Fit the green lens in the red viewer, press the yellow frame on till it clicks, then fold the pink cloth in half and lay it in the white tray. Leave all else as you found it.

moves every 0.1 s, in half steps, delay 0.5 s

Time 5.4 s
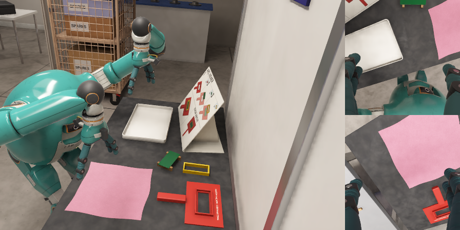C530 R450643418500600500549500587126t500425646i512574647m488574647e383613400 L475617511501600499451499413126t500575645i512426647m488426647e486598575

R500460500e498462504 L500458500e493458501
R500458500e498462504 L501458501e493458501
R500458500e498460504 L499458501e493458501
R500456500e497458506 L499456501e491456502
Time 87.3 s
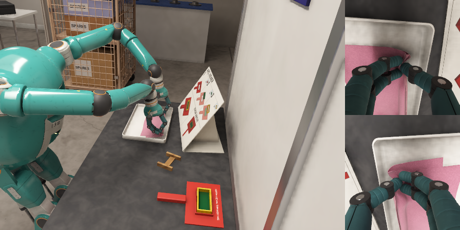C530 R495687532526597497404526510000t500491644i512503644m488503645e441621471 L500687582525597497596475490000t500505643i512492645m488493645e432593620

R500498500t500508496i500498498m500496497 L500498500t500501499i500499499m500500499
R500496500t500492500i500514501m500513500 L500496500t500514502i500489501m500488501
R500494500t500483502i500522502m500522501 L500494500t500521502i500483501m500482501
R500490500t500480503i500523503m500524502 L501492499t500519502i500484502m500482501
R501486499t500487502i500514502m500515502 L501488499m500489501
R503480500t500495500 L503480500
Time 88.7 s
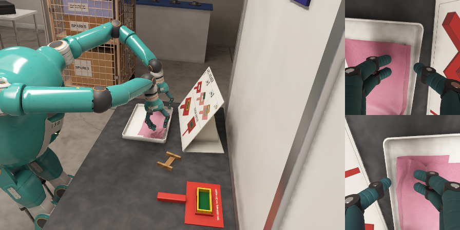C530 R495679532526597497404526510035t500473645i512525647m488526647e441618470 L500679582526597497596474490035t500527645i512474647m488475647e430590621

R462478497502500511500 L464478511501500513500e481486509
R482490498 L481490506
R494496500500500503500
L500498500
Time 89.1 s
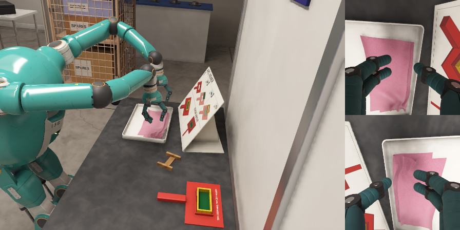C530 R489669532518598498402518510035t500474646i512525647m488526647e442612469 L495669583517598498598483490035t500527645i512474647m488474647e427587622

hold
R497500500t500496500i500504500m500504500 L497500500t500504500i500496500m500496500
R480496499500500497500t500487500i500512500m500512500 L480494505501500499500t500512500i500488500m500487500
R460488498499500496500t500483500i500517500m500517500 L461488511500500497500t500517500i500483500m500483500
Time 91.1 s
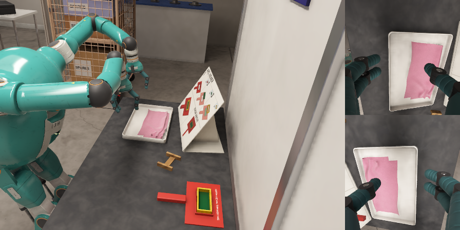C530 R457657530521598498403521510070t500456646i512543647m488543647e444605458 L464657592520598498597480490070t500544645i512457647m488457647e396588640

hold
hold
hold
hold
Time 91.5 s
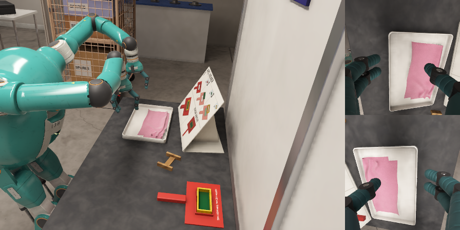C530 R457657530521598498403521510070t500456646i512543647m488543647e444605458 L464657592520598498597480490070t500544645i512457647m488457647e396588640

hold
hold
hold
hold
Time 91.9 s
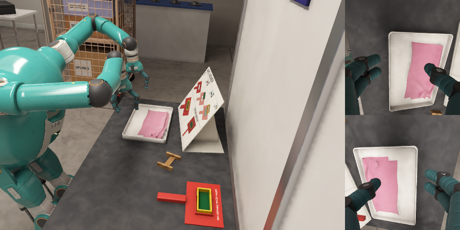C530 R457657530521598498403521510070t500456646i512543647m488543647e444605458 L464657592520598498597480490070t500544645i512457647m488457647e396588640

done
